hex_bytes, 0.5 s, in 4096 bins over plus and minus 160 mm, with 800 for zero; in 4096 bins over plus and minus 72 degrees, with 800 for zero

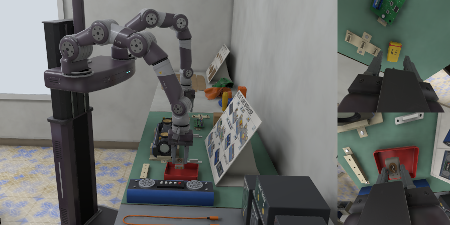R 51 630 1236, -1 100 1, 100 1 -5, 37. L 101 645 1886, -1 100 0, -94 0 -35, 60. Base. Camera 697, 0 33 94, 100 -1 0

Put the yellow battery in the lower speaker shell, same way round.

8007F79BF800800800FFF7F680D92580280A80E5D2800800800
